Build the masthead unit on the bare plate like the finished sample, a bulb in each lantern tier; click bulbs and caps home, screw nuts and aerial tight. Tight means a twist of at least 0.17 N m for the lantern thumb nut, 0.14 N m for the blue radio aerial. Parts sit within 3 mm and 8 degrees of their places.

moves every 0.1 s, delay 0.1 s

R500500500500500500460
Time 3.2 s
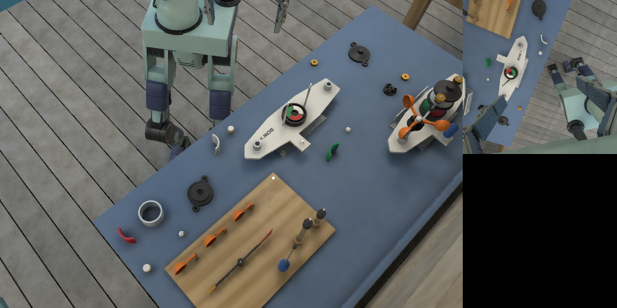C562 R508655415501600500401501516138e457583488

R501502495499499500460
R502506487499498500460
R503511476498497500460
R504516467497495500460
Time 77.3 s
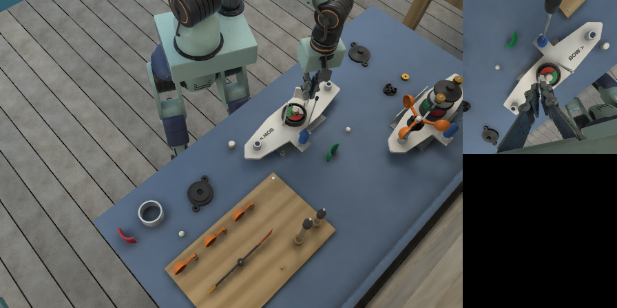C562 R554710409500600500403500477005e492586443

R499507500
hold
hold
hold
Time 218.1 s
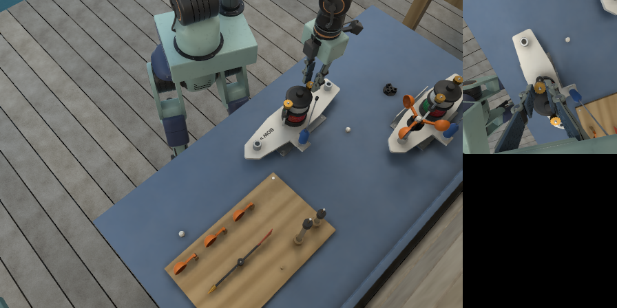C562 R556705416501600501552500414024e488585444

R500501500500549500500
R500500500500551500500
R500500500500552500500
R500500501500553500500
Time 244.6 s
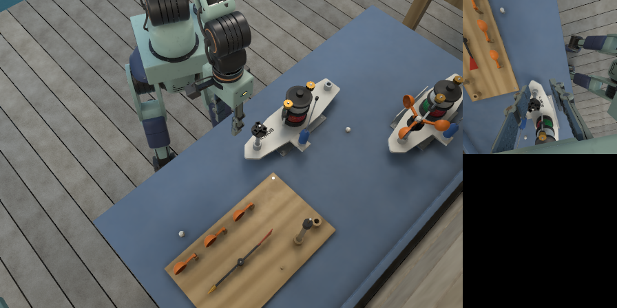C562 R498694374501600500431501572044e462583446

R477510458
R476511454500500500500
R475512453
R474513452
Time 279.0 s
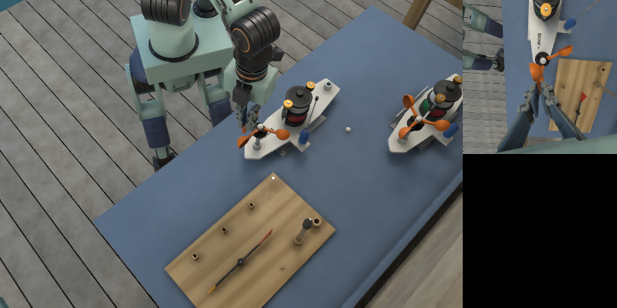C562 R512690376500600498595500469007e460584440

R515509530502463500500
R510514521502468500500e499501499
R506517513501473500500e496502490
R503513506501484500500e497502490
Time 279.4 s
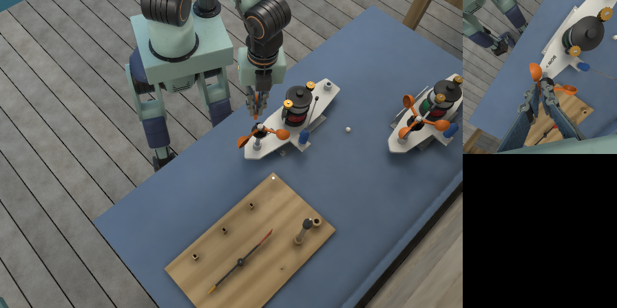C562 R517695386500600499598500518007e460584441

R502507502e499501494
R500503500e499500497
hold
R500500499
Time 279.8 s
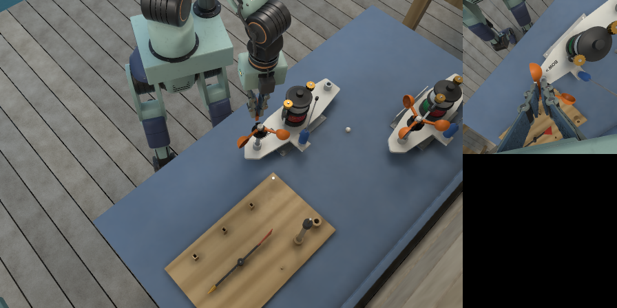C562 R517697387500600500597500523007e460584439

hold
hold
R503504499500501499500
R505509498
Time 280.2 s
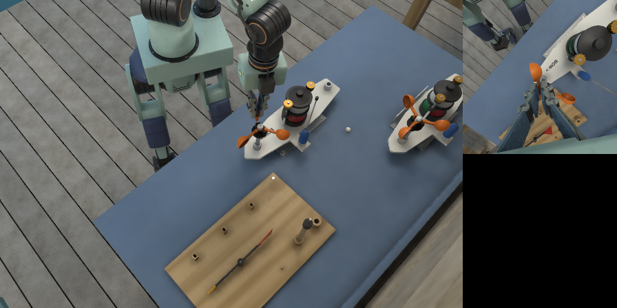C562 R517698387500600500597500522007e460584439

R504509498
R502507499
R500505500
R500505500
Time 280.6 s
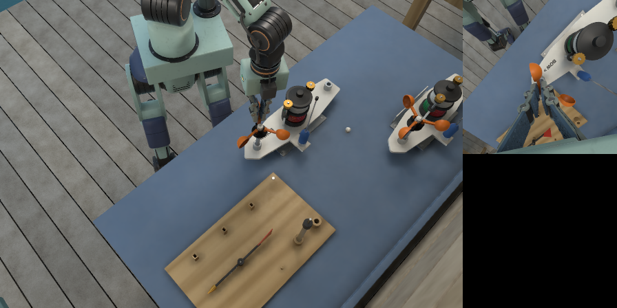C562 R519701386501600500598499522007e459586434

R500506500
R500506500
R499505501
R499504503
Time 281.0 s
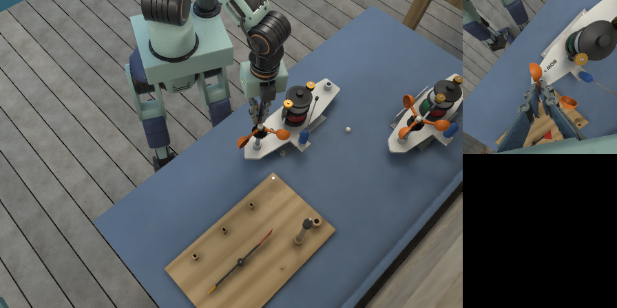C562 R518704386501600500598499522007e459586432

hold
hold
hold
hold
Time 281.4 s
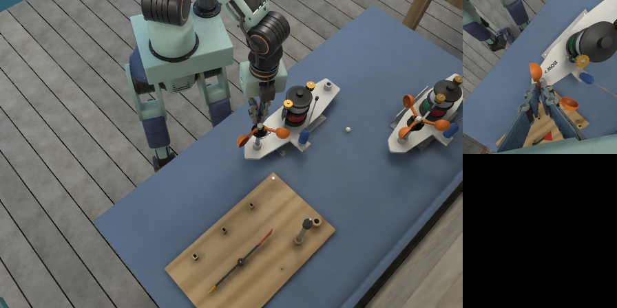C562 R518704387501600500598499522007e459586432

R500500500500501500510
R500500500500501500509
hold
hold
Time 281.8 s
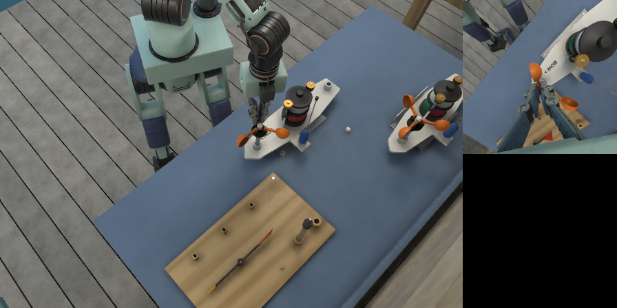C562 R518704387501600500598499521007e459586432

hold
hold
hold
hold
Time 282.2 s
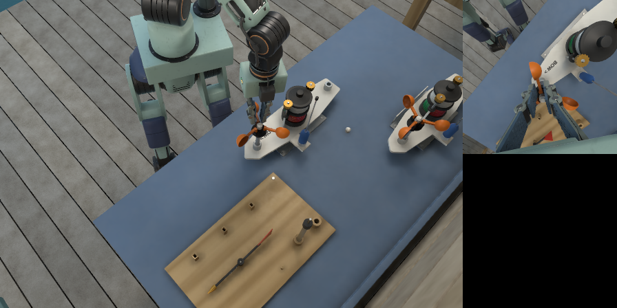C562 R518704387501600500598499521016e459586432

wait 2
R500495500
R500489500
R500485500
R500482499501502500500
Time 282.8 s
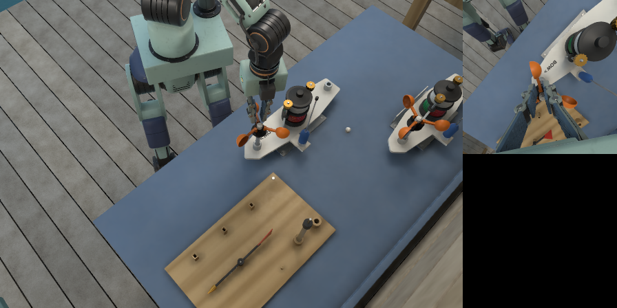C562 R518701387501600500598499521016e459585436

R501475495503513500500
R502468487505525500500
R506467474508533500500
R509472462510538499500
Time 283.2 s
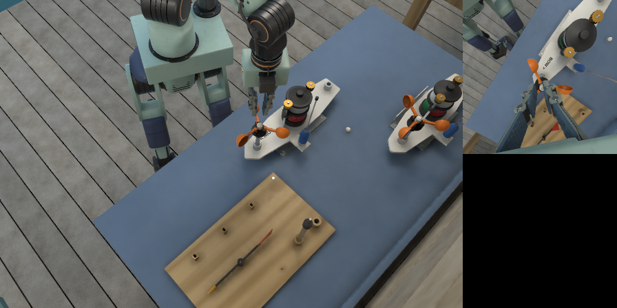C562 R519689383502600505600498495016e459586433

R511481454510540497500
R512487451509540496534
R513492450508540495500
R513496448507541494500
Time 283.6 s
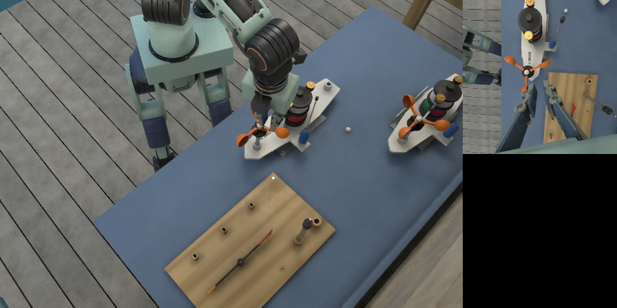C562 R523681362513598516579499439022e457593414

R513499449505540493500
R514500448504539492500
R514502449502529494500
R515505448500518496500
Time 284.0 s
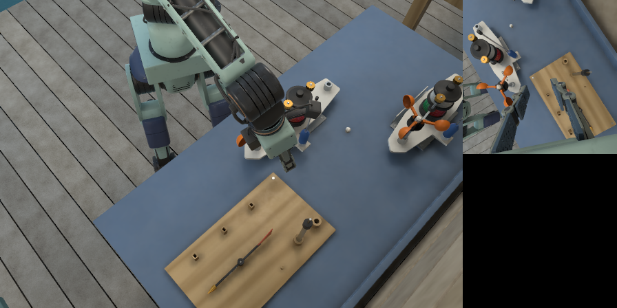C562 R528680340531594512533501406050e458601402

R516512450499508498500
R516518453499502499500
R516524464
R514527477
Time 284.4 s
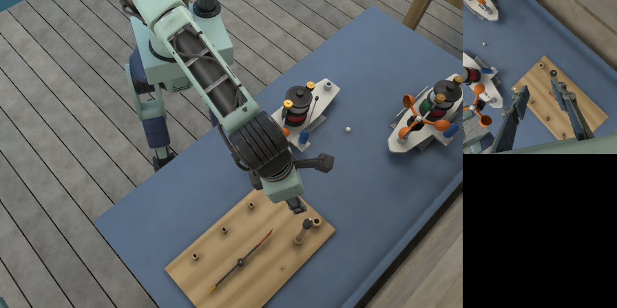C562 R535686319535593509522501402050e466615387

R510524488
R506518495
R503509499
R501503500
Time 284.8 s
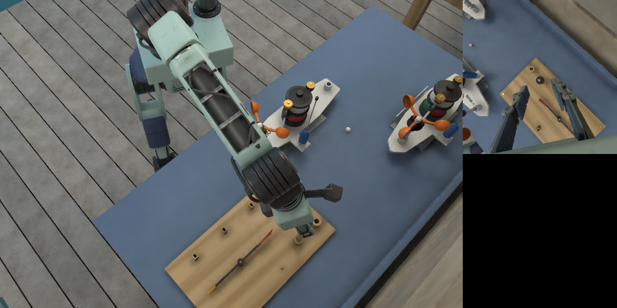C562 R538696314535593509522501403050e469620383

R500500500
hold
R500501500500500500483
R501506500
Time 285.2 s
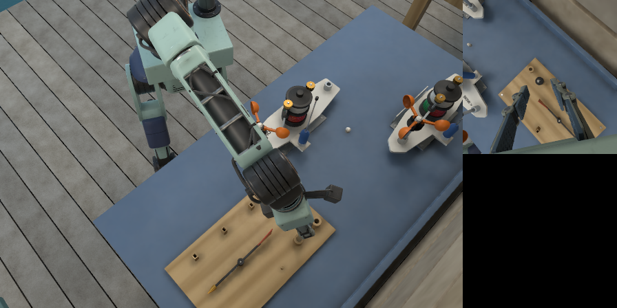C562 R538696314535593508522500403049e469620383

R503512500
R505516501
R507516502
R507515502
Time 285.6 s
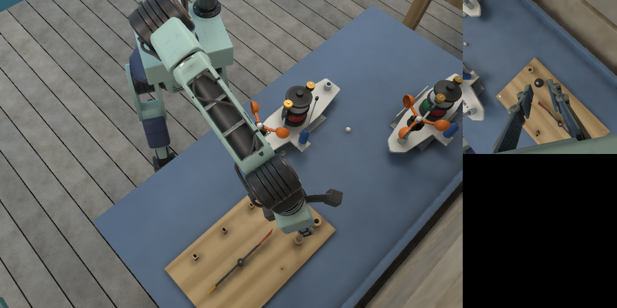C562 R540702314535593508522500402033e469622382

R507515502
R505512501
R503507501
R502503500
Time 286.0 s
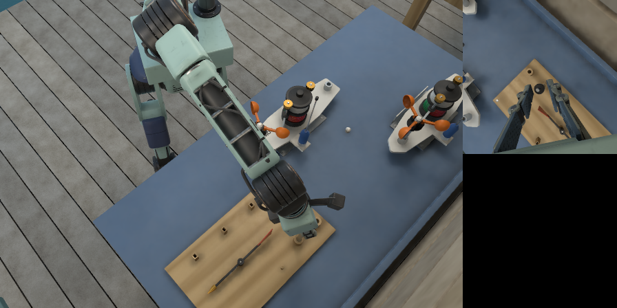C562 R543707315534593508522500403033e471624381

hold
R500501500
R500500500499500500467
hold
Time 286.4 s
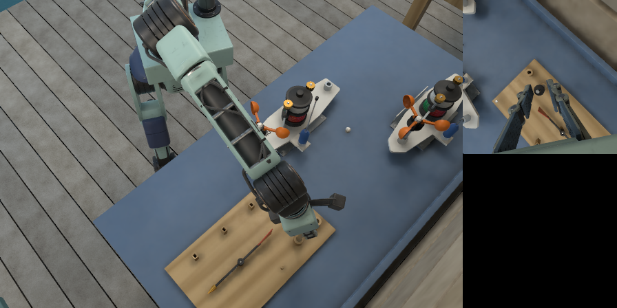C562 R543708315535594508522500402033e471624381

hold
hold
hold
hold
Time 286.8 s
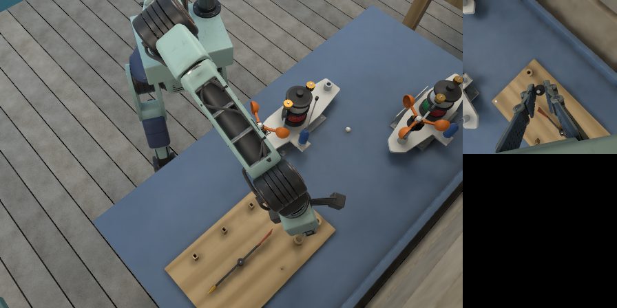C562 R543708315535594507522499402020e471623382

hold
hold
R500494500
R499487500
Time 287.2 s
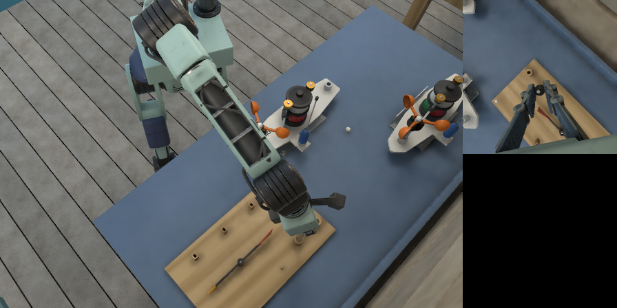C562 R543707315534594507522500402019e471623382

R500480501
R500477501
R502471505501498500500
R504466510501496500500
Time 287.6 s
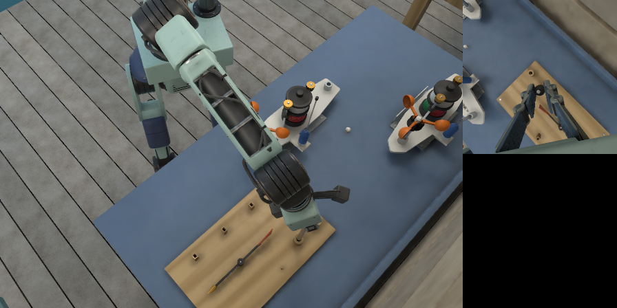C562 R543698315534594508522500403019e471621383

R509467522500495500500
R514470535500495500500
R517478542500494501500
R518485545500494501500
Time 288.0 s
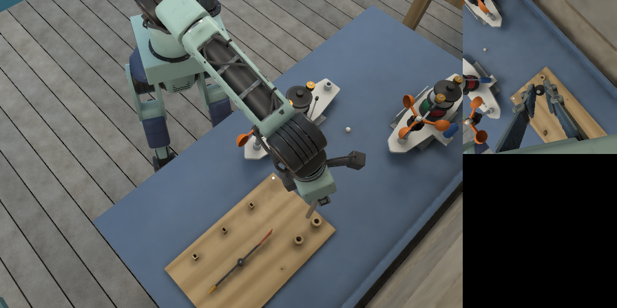C562 R549683329533594510531499405019e471611391

R520491547500494500500e497480520
R520494548500494499500
R519498547501494500500
R520499548501494500500
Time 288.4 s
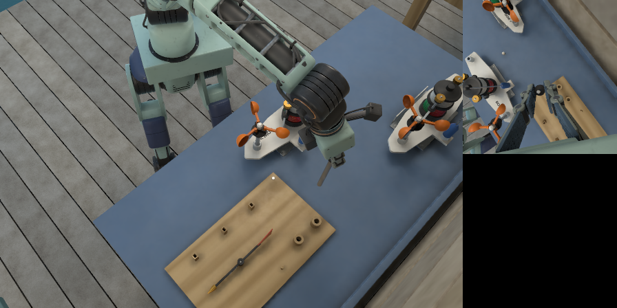C562 R558681350533594513539499408019e471603400

R520500548500494500500
R518501549500494500500
R518501549501494500500
R517501549501494500500
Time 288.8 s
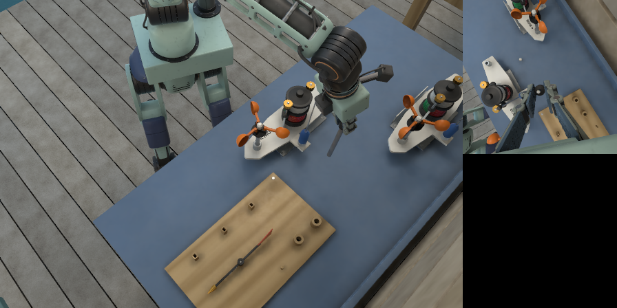C562 R567681371531594516547499412019e473598408

R516501549500494500500
R514500548500494500500
R512500550500494500500
R510501549500495500500
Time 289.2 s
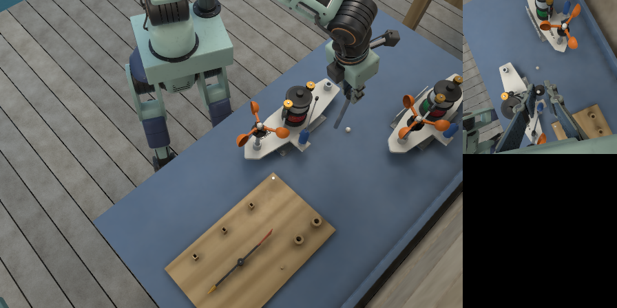C562 R574681393530594518555499416019e475594416

R507501550500494500500
R504501551501494500500
R501502550501494500500
R498503549500494500500
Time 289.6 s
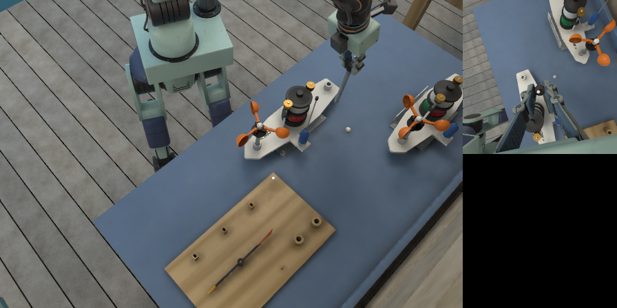C562 R576682416528594521562499422019e475590424

R497506545500495500500
R496509537501496500500
R498512524501497500500
R499512511500498500500
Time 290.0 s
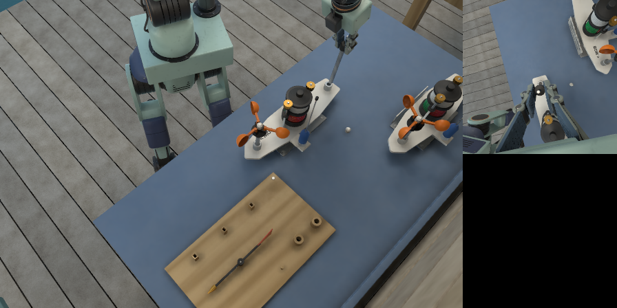C562 R575685432527594523567499426019e475588430

R500508504
R500502501
hold
hold
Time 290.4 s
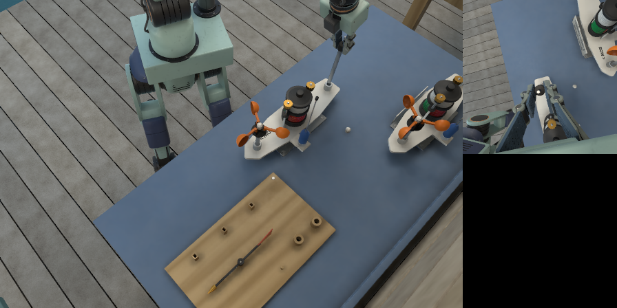C562 R575687433526594523567499426019e476589429

R501504501
R502507502500499500500
R502508501
R501506500
